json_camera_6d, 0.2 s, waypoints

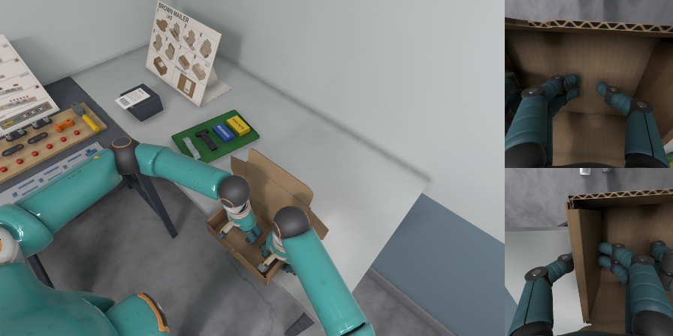R 71 256 725, -3 61 79, -74 -55 40, 23, tips 0 -19 144, 12 21 146, -12 21 146. L -22 187 787, 8 58 81, -73 -52 44, 25, tips 0 19 144, 12 -23 146, -12 -22 146. Base. Camera 759, 2 -61 -80
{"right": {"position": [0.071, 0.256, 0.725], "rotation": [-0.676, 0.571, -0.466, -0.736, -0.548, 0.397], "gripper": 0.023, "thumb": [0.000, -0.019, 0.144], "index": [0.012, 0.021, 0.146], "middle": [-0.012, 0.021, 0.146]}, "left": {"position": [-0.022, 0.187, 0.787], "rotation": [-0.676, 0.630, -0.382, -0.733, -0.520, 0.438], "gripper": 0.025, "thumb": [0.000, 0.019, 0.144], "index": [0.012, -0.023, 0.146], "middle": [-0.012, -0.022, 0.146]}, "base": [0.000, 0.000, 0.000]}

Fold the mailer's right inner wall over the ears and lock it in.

{"right": {"position": [0.075, 0.258, 0.723], "rotation": [-0.676, 0.570, -0.467, -0.736, -0.552, 0.391], "gripper": 0.007, "thumb": [0.000, -0.005, 0.139], "index": [0.012, 0.010, 0.143], "middle": [-0.012, 0.010, 0.143]}, "left": {"position": [-0.025, 0.192, 0.793], "rotation": [-0.677, 0.625, -0.390, -0.733, -0.521, 0.437], "gripper": 0.028, "thumb": [0.000, 0.023, 0.145], "index": [0.012, -0.022, 0.147], "middle": [-0.012, -0.021, 0.146]}, "base": [0.000, 0.000, 0.000]}
